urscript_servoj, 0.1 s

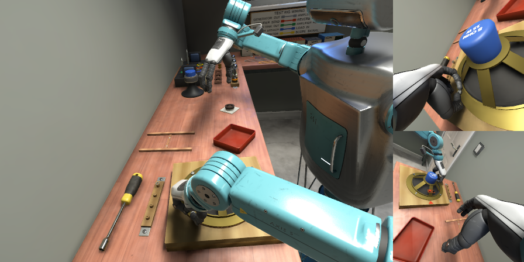R joints 123 50 -71 123 94 -83 43, 459 -136 1063, 0 0 -100, 83 56 0, 81, tips 15 -1 124, 21 94 126, 4 95 126. L joints 102 53 -86 96 93 -55 -8, 595 206 876, 0 0 -100, -65 76 0, 0, tips 11 -38 106, 25 -55 108, 7 -44 76. Torso joints 176. Base. Camera 575 529 1310, -3 -85 -53, -99 10 -10
servoj([2.1539, 0.8766, -1.2436, 2.1408, 1.6363, -1.4506, 0.7447]) # right
rq_move(41) # right
set_thumb([0.015, -0.001, 0.124]) # right
set_index([0.021, 0.094, 0.126]) # right
set_middle([0.004, 0.095, 0.126]) # right
servoj([1.7762, 0.9219, -1.5014, 1.6722, 1.6296, -0.9650, -0.1441]) # left
rq_move(255) # left
set_thumb([0.011, -0.038, 0.106]) # left
set_index([0.025, -0.055, 0.108]) # left
set_middle([0.007, -0.044, 0.076]) # left
set_torso([0.176])
set_base([0.000, 0.000, 0.0000])

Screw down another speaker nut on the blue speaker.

servoj([2.1541, 0.8775, -1.2432, 2.1413, 1.6367, -1.4505, 0.7445]) # right
rq_move(40) # right
set_thumb([0.015, -0.002, 0.124]) # right
set_index([0.021, 0.095, 0.126]) # right
set_middle([0.004, 0.096, 0.125]) # right
servoj([1.7758, 0.9221, -1.5018, 1.6732, 1.6293, -0.9647, -0.1440]) # left
rq_move(251) # left
set_thumb([0.007, -0.035, 0.106]) # left
set_index([0.028, -0.059, 0.108]) # left
set_middle([0.007, -0.044, 0.075]) # left
